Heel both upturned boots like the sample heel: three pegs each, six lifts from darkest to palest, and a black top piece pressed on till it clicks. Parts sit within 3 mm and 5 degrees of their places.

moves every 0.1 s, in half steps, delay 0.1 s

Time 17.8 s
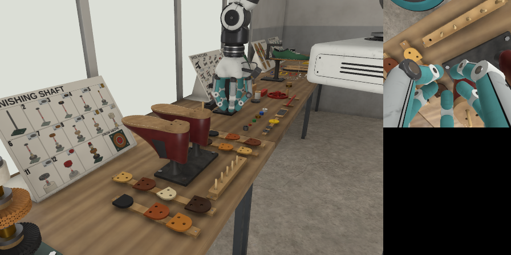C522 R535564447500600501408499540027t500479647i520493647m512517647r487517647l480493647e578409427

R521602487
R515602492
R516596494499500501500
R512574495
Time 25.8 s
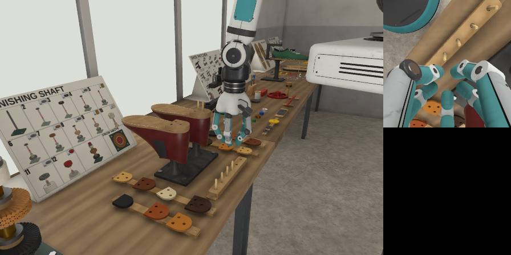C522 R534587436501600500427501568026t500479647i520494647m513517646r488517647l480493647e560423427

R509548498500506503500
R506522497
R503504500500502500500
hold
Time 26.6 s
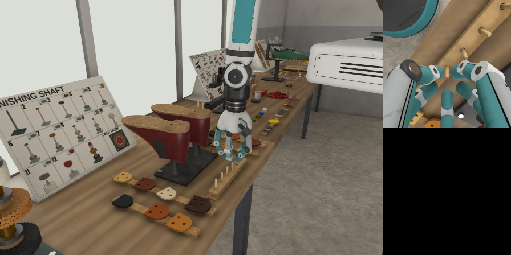C522 R535599435500600500430500571024t500480647i519494647m512516646r488517647l481494647e551435430

R501516499t500505500i494502500m497496500r503495500l506502500
Rt500505500i494502500m497496500r503495500l506502500
R503500500t500505500i494502500m497496500r503495500l506502500
Rt500505500i494502499m497496500r504495499l506502499
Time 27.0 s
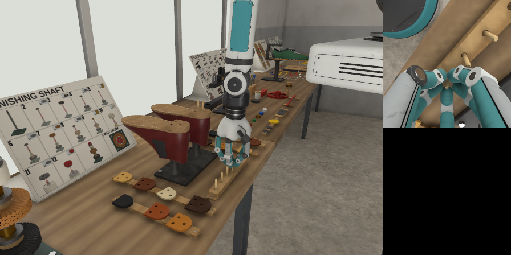C522 R535603435500600500430500572012t500487647i512496648m509512647r492511647l487496647e548439431

Rt500506500i492502501m497496500r504495499l507502499
Rt500506499i492502501m497495499r505494501l508502501
Rt500507499m496494500r505493501l508502501
Rt500502499m496494501r503496498l504501499
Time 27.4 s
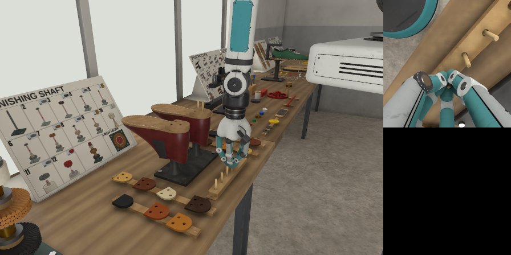C522 R535603435500600500430500571004t500492648i509497651m506509648r494508650l491497650e548439431

R503494500t500504498i491502495m497496497r505493494l507502494
R503480500m497496495
R503458500
R497432503l506501497
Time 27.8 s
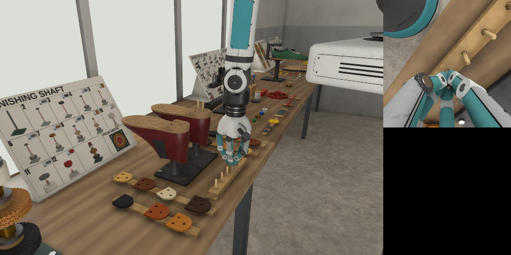C522 R535600435500600500430500571003t500492648i509497651m506509648r494507649l492498649e549438431

R494412505i492502496
R490398507t500504497
R490392507500500500500
R490390507
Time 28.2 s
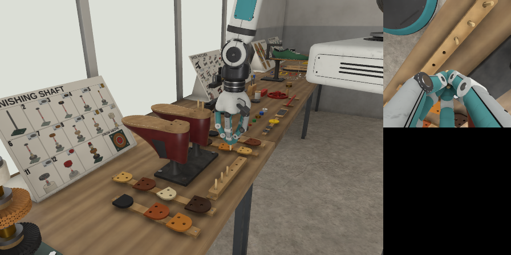C522 R533580437500600500430500571003t500492648i509497651m506509647r494507649l492498649e560423427

R490390509t500504498
R482392516
R473400527m498497498l506502497
R455420546i492503496m498496498
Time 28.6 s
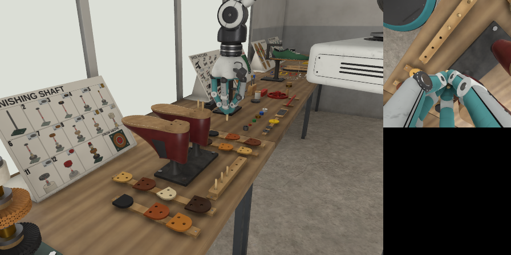C522 R529557439499600500430499571003t500491648i509497651m506509647r494507649l492498649e578408421

R439444561
R428470573
R427492577
R435516572
